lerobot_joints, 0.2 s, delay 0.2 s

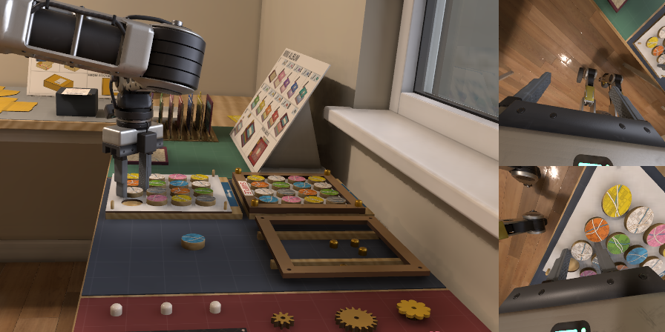R joints 79 29 -99 103 -103 78 -31, 400 -84 31, 0 0 -100, 96 28 0, 46. L joints -25 126 38 128 -60 76 -126, 324 240 249, 0 0 -100, 0 -100 0, 110. Torso joints 366. Base. Camera -91 -1027 384, 61 74 -27, 78 -62 7
{"right_j1.pos": 79.1, "right_j2.pos": 29.4, "right_j3.pos": -99.4, "right_j4.pos": 103.2, "right_j5.pos": -102.7, "right_j6.pos": 78.1, "right_j7.pos": -30.6, "right_grip.pos": 42, "left_j1.pos": -25.2, "left_j2.pos": 125.9, "left_j3.pos": 37.5, "left_j4.pos": 128.0, "left_j5.pos": -60.0, "left_j6.pos": 76.0, "left_j7.pos": -126.4, "left_grip.pos": 100, "t1.pos": 365.9, "forward.pos": 0.0, "left.pos": 0.0, "turn_left.pos": 0.0}

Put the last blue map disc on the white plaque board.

{"right_j1.pos": 79.6, "right_j2.pos": 29.7, "right_j3.pos": -99.0, "right_j4.pos": 103.6, "right_j5.pos": -102.1, "right_j6.pos": 78.6, "right_j7.pos": -30.7, "right_grip.pos": 41, "left_j1.pos": -25.2, "left_j2.pos": 125.9, "left_j3.pos": 37.5, "left_j4.pos": 128.0, "left_j5.pos": -60.0, "left_j6.pos": 76.0, "left_j7.pos": -126.4, "left_grip.pos": 100, "t1.pos": 365.9, "forward.pos": -0.1, "left.pos": 0.1, "turn_left.pos": 0.0}
